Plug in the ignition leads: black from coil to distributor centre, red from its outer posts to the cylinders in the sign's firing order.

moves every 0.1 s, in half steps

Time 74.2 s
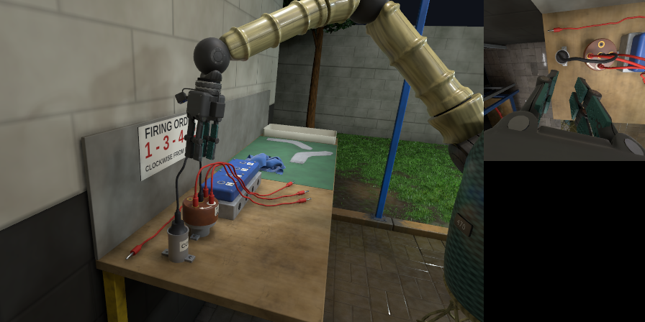C518 R473547429490599490560514579033e581447480

R476426459483518492500
R474428460481518493500
R467438457481518493500
R456454457482518490500
R440474455482518490500e451540479
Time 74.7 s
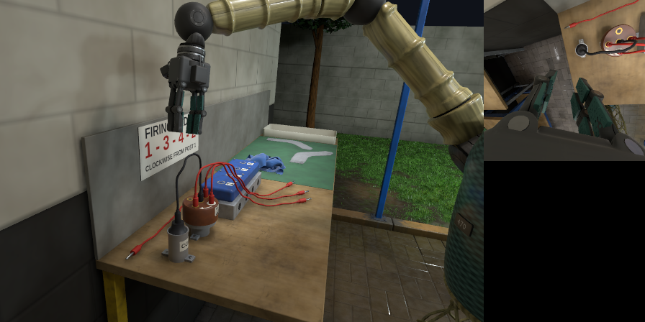C518 R464528416495596474575521563038e576450476

R429492456481518493503e443550477
R424500456481518493500e437556469
R423502454481518493500e436560463
R423504454481518493500e437564462
R425508458481518493500e442566461
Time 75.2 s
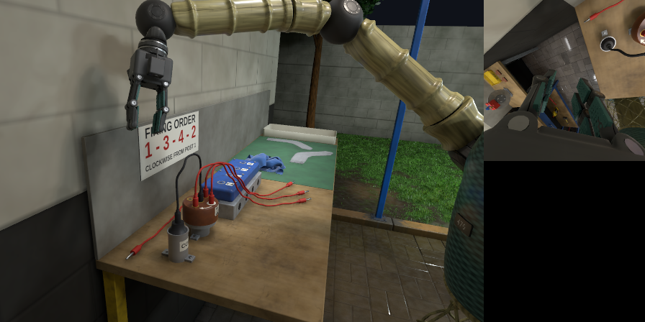C518 R445526404498591459585523546041e560465467

R437522472482520495500e453560478
R453540490482520495500
R473558510481518493500
R488572526481518493500
R494580532481520493500
